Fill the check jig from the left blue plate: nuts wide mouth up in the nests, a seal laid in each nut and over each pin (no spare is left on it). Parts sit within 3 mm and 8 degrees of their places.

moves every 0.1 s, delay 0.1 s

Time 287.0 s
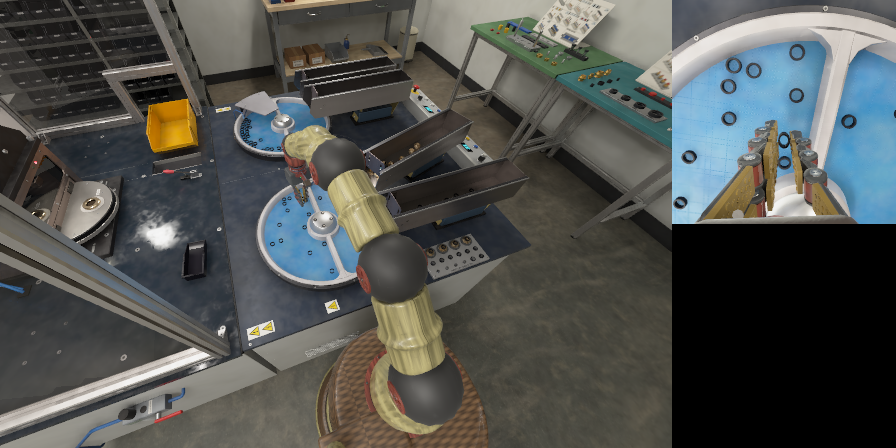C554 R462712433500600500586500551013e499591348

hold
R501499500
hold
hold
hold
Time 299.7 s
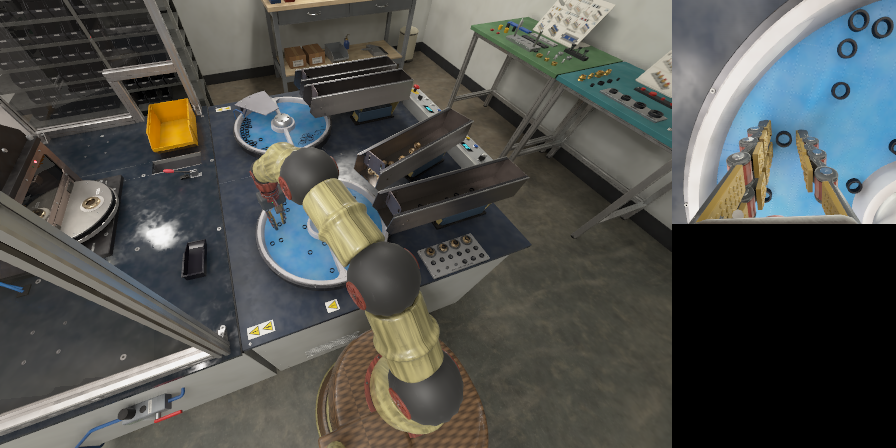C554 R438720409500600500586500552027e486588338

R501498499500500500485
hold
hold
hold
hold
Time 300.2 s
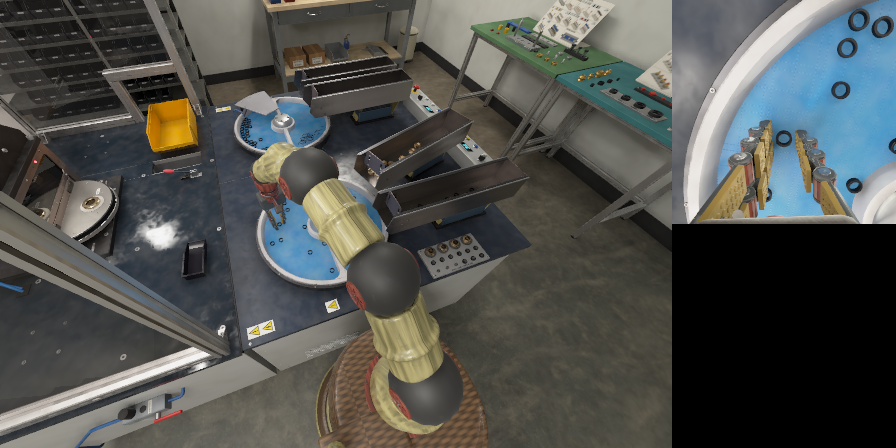C554 R438720409500600500586500552022e485588338

hold
hold
hold
R502492499
R503480499
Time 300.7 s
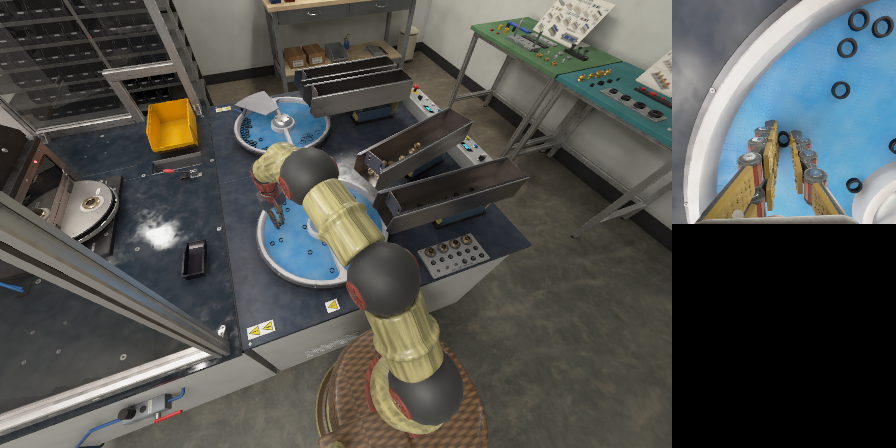C554 R438720409501600499586500552013e486588338

R505472497
R510475493
R511484492
R506493496
R502498499500500500500
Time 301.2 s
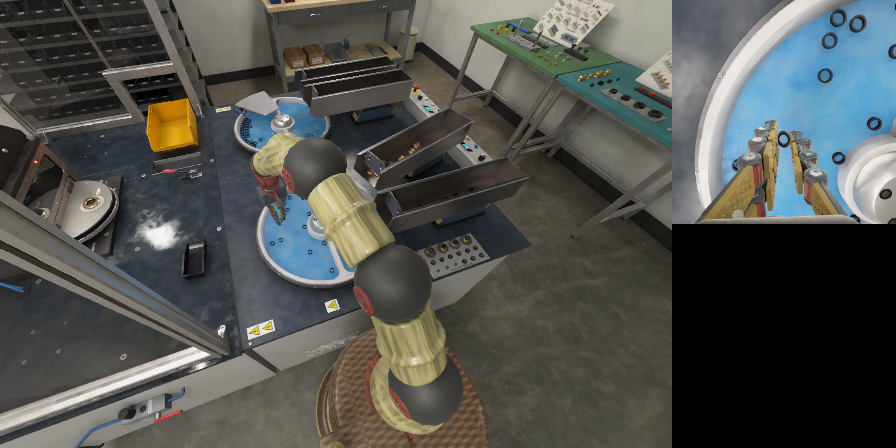C554 R441710407500600500586500552013e489580335

hold
hold
hold
hold
R502497498
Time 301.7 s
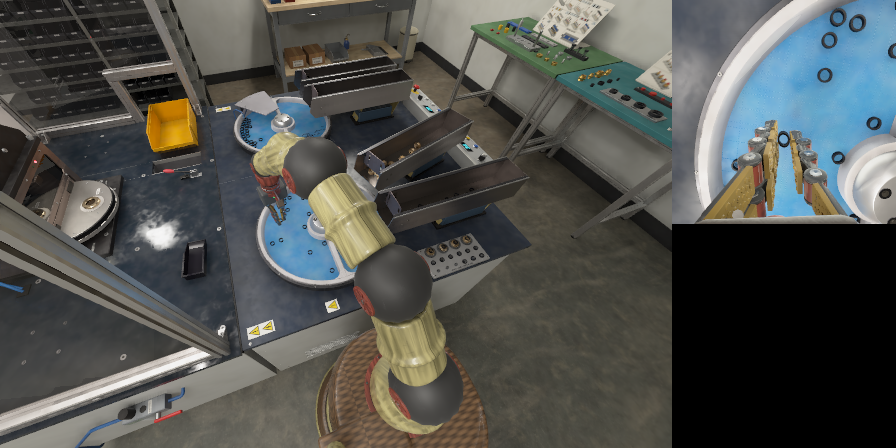C554 R441710407500600500586500552013e489580334

hold
hold
hold
R514498492
R527497483500499500500
R539496475
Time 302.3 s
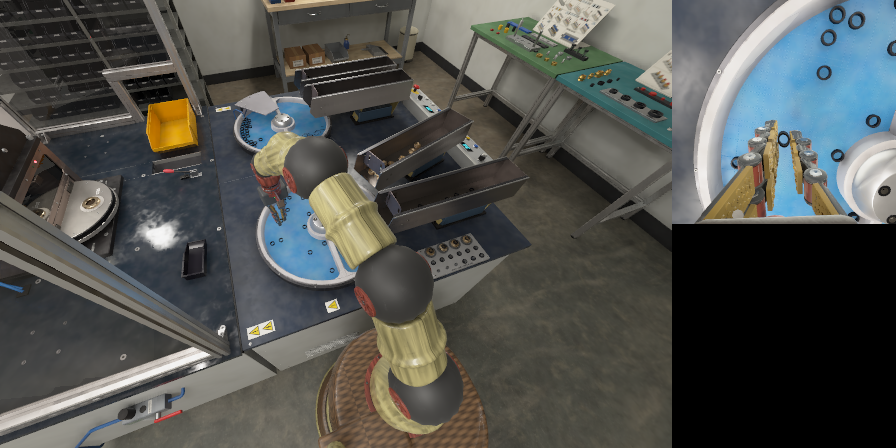C554 R444710406500600500585500552013e491578333

R545496471500498500500
R546497469
R546498470499498500500
R546498471499498500500
R547498471499498499500
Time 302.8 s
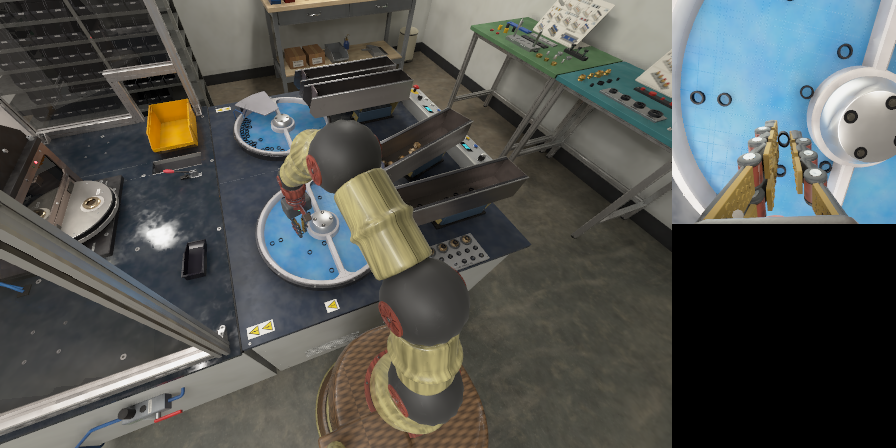C554 R466709391499600500584500555013e502565325

R546498470500498499500
R546498469
R547497470499498499500
R546497471
R546498471499498500500
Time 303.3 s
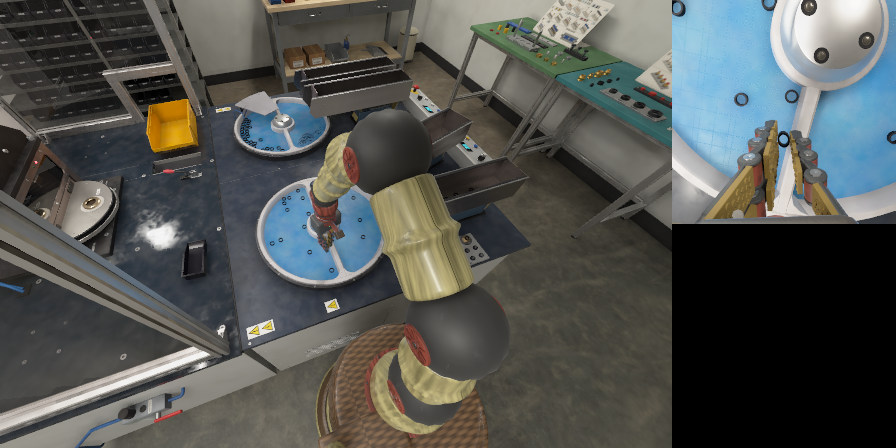C554 R491709375500600501582500558013e515556315

R547498471
R548498473500498499500
R549499476500498499500
R551500480499498499500
R552500483499498499500
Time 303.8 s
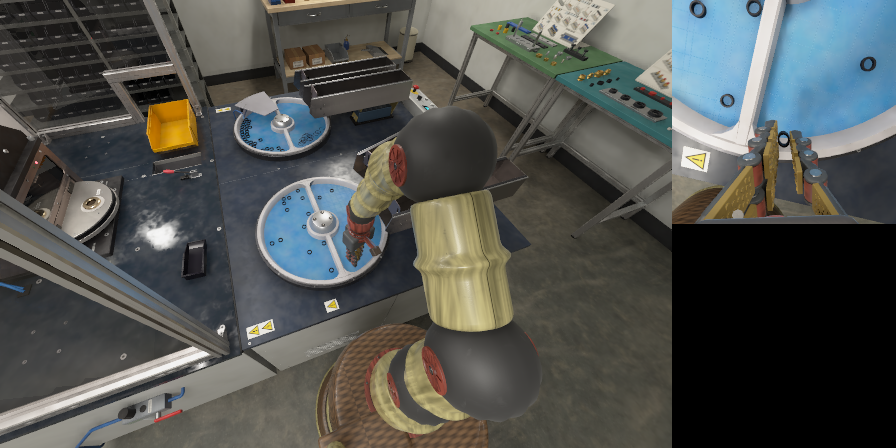C554 R516708361499600501580500560013e527550306

R553500488500498499500
R554501492500498498500
R554502496499498498500
R554502500499498499500
R554502504500498499500
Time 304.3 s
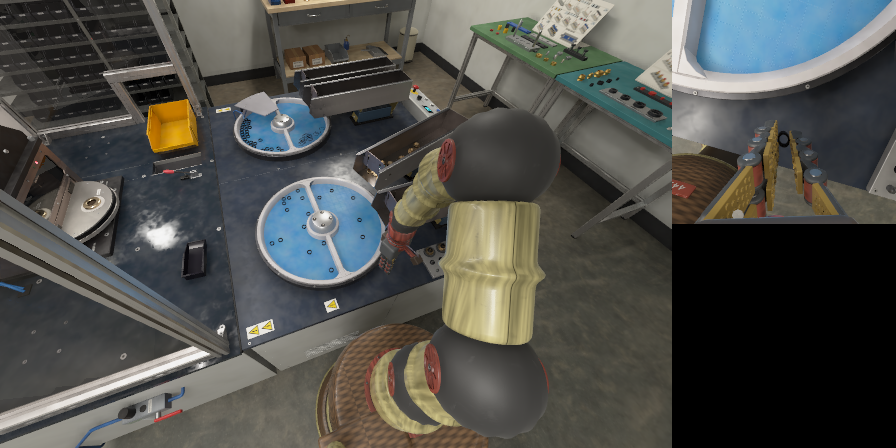C554 R544710355499600500577501563013e540549304

R554503507
R554503509500498498500
R554503510
R554503510500498498500
R553503510
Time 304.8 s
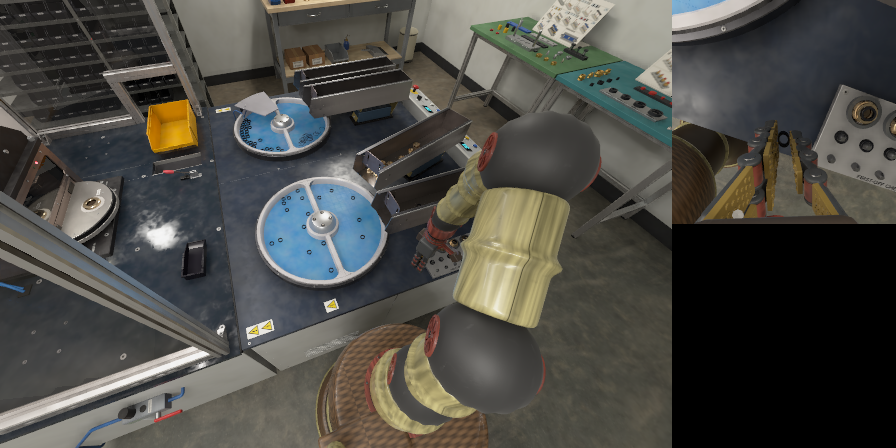C554 R573712358499600500575501566013e555553308

R553503511500498499500
R553503510500498499500
R552503510500498498500
R546505509
R529510506
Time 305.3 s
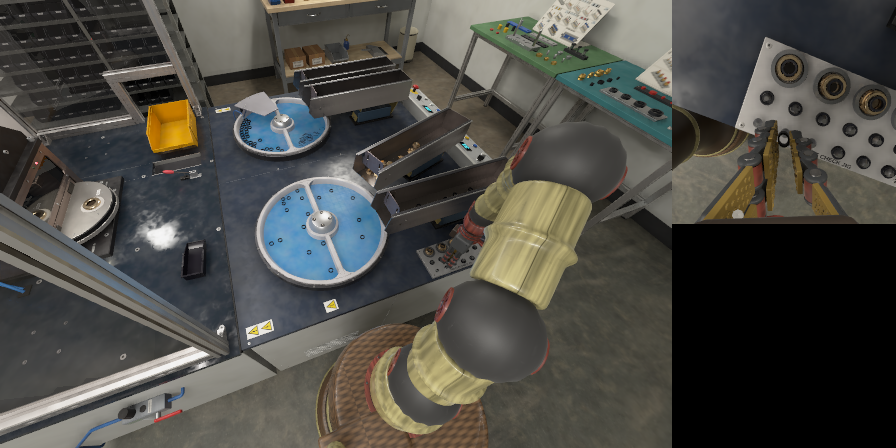C554 R602715363499600500573501569013e570559313

R511513502
R501509500
R500502500501500499500
R500498500
hold
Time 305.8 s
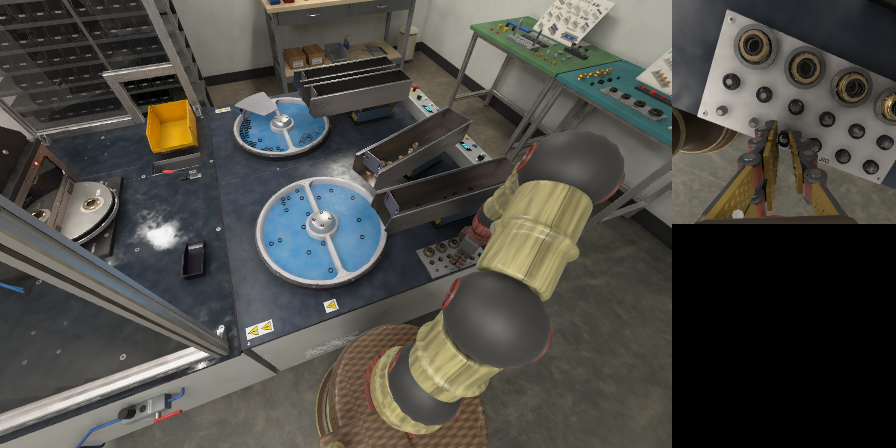C554 R609720364500600500572500569013e575564315

hold
hold
R499499499
R498499499
R498499499
hold
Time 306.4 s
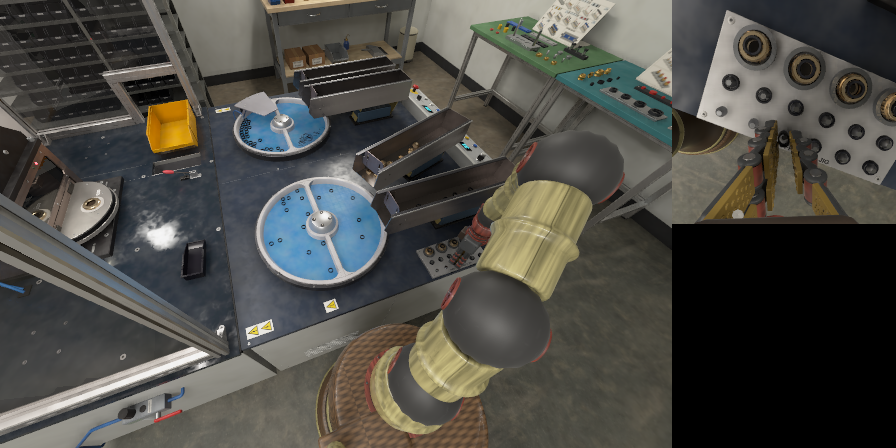C554 R609720365500600500572500569013e575564316

hold
R499501499
R499504500
R499505500
R500506499500500500509
R500506499
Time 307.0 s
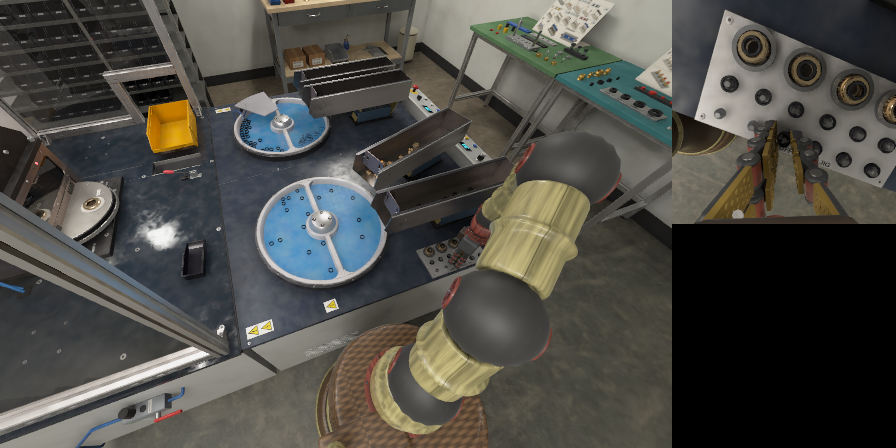C554 R609721365500600500572500569014e575565317

hold
R499504499
hold
hold
hold
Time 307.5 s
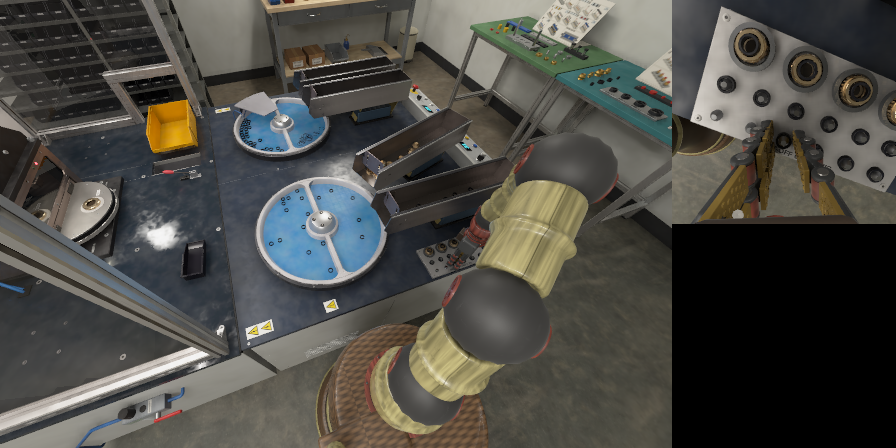C554 R609723365500600500572500569022e576566317

hold
hold
R499484499
R496471498500500500505
R481468495
R463475491500501500500
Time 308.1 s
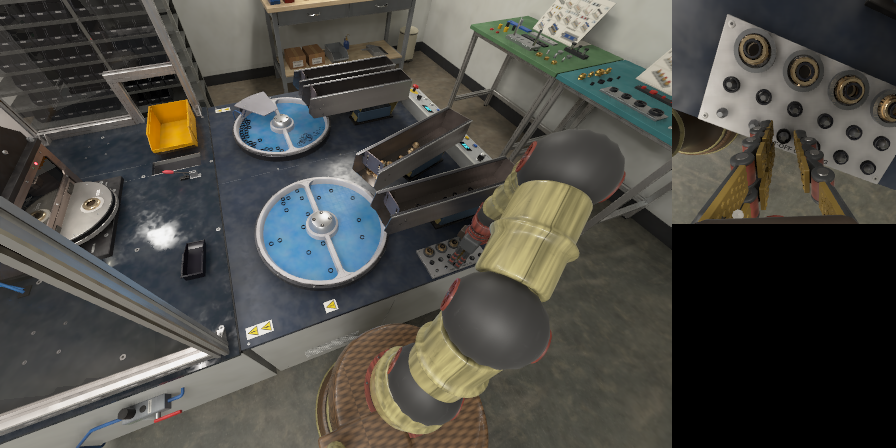C554 R608717365500600500572500569022e573562314

R453482491
R449489490500502500500
R449492489
R449493488499502501500
R449492489
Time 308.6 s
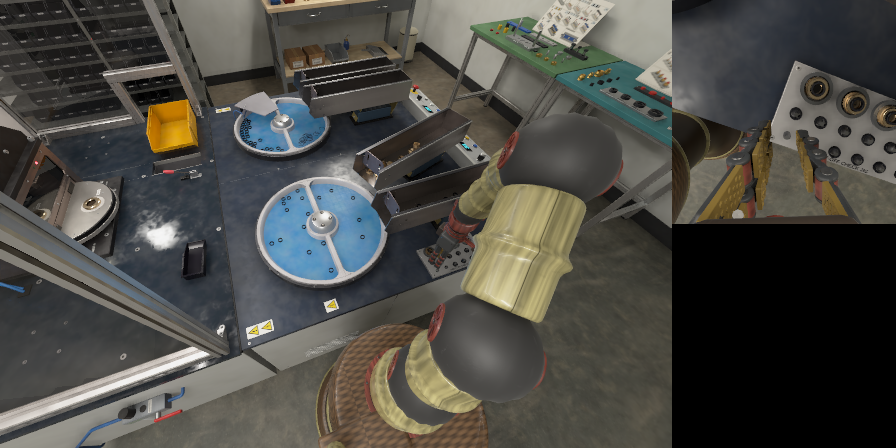C554 R585709360501600500574499567027e558553307

R448492489500502501500
R448492490
R448492491500502502500
R448493495500502502500
R448494500500502501500
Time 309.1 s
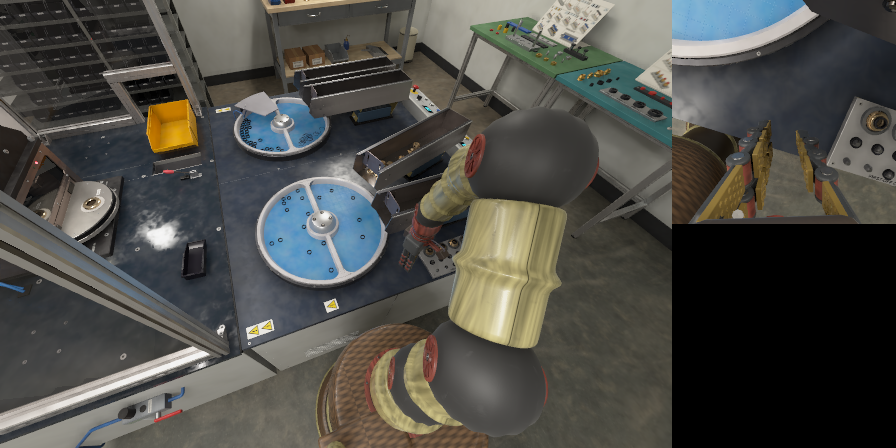C554 R557705356501600500576499565027e544547301

R449495508500502501500
R451496517500502502500
R456498527500502502500
R461499535500502502500
R468500541500502502500
